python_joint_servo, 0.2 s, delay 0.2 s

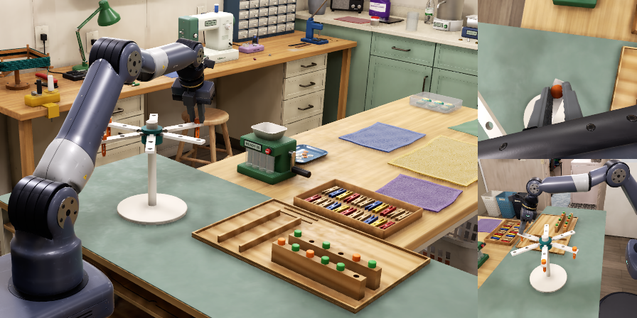R joints -17 51 41 4 64 -9, 718 216 260, 36 18 -91, 43 -90 -1, 17. Torso joints 581. Base. Camera -689 -1161 869, 71 61 -35, 66 -75 4
arm.servo_j([-0.294, 0.898, 0.707, 0.078, 1.123, -0.163])
arm.gripper.move(0.017)
torso.move(0.581)
base.move(0.000, 0.000, 0.000)

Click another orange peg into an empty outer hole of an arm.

arm.servo_j([-0.292, 0.898, 0.704, 0.087, 1.128, -0.165])
arm.gripper.move(0.030)
